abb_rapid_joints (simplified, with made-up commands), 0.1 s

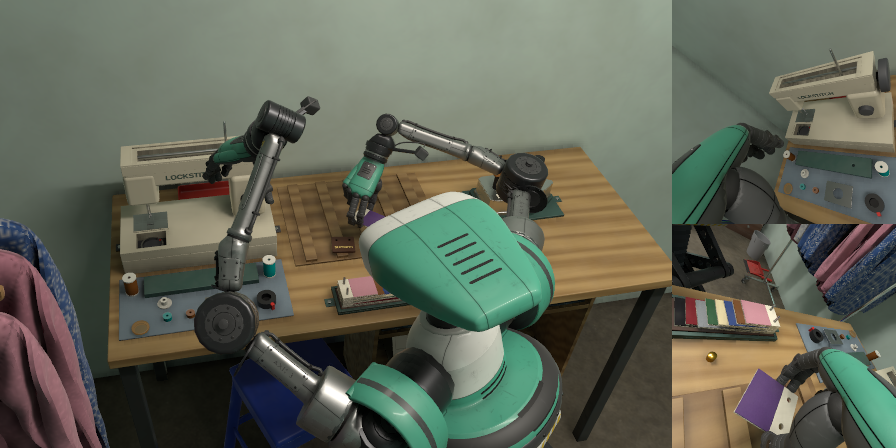R joints 115 75 -90 92 129 -88 -78, 500 -320 876, 3 2 -100, -12 99 2, 51, tips 15 14 124, 24 80 125, 7 80 125, -10 43 56, -22 41 51. L joints 129 15 -56 79 67 -115 54, 549 26 1156, 0 0 -100, -100 0 0, 96, tips 15 12 123, 21 -106 124, 4 -106 125, -13 -107 122, -28 -104 102. Torso joints 114. Base. Camera -176 752 1986, 43 -61 -67, -80 -60 4
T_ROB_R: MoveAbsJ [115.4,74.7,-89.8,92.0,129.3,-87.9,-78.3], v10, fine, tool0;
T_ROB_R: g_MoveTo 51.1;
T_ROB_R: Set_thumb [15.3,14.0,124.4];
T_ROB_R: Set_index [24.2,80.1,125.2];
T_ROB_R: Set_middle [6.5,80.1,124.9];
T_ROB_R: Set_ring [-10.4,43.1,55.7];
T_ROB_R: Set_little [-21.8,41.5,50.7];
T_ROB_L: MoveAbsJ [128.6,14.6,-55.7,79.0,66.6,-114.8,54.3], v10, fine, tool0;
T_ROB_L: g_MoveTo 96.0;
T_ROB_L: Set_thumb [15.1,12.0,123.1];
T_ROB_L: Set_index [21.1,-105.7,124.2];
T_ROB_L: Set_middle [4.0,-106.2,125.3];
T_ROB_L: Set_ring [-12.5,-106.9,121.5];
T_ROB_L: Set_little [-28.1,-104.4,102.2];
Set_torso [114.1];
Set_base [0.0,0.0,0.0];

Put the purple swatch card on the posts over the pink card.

T_ROB_R: MoveAbsJ [114.7,73.7,-88.8,95.9,129.8,-88.4,-78.9], v200, fine, tool0;
T_ROB_R: g_MoveTo 36.5;
T_ROB_R: Set_thumb [16.1,29.6,122.5];
T_ROB_R: Set_index [23.5,71.9,124.4];
T_ROB_R: Set_middle [6.3,71.7,123.2];
T_ROB_R: Set_ring [-10.7,43.4,55.4];
T_ROB_R: Set_little [-21.2,41.0,51.6];
